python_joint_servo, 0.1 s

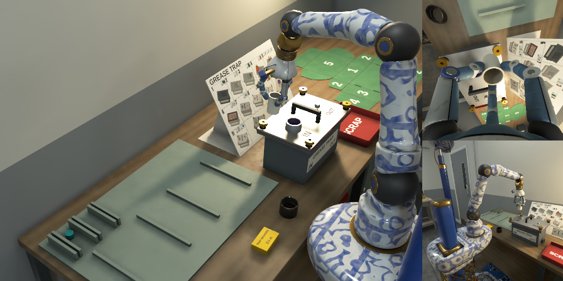R joints 47 14 31 95 -4 65 23, 495 -152 293, 15 1 -99, 76 -63 11, 33, tips 0 -25 146, 21 12 146, -22 12 146. Torso joints 578. Base. Camera -135 978 1057, 50 -64 -59, -79 -61 -1
arm.servo_j([0.823, 0.237, 0.538, 1.656, -0.071, 1.138, 0.406])
arm.gripper.move(0.033)
arm.move_thumb(0.000, -0.025, 0.146)
arm.move_index(0.021, 0.012, 0.146)
arm.move_middle(-0.022, 0.012, 0.146)
torso.move(0.578)
base.move(0.000, 0.000, 0.000)

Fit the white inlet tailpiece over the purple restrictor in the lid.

arm.servo_j([0.921, 0.174, 0.503, 1.729, -0.016, 1.131, 0.263])
arm.gripper.move(0.018)
arm.move_thumb(0.000, -0.003, 0.135)
arm.move_index(-0.007, -0.004, 0.129)
arm.move_middle(0.007, -0.004, 0.128)
